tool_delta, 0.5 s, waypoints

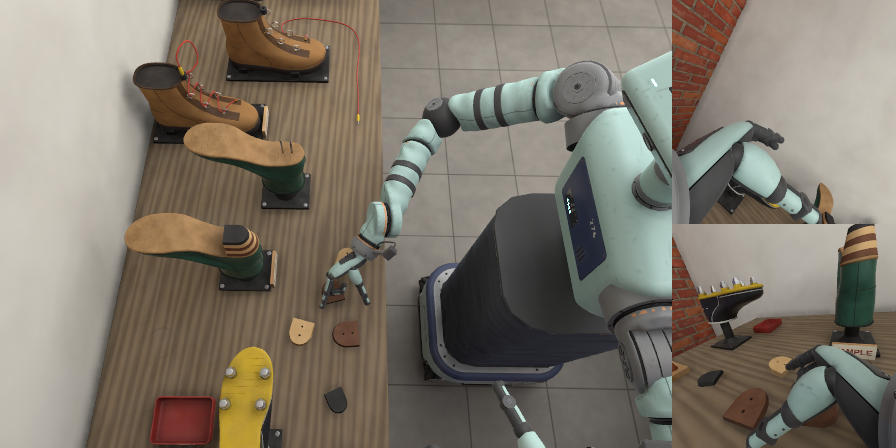R 19 1002 241, 7 58 -81, -100 0 -8, 60, tips 13 -10 103, 13 88 104, 5 37 62. L 144 543 2, -62 18 76, 77 -2 64, 81, tips 13 10 103, 18 -89 104, 3 -89 105. Camera 1052, 0 92 39, 100 0 0

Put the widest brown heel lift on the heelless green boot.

R500500560500500500485t500511501i500494501m500500501 L500500500
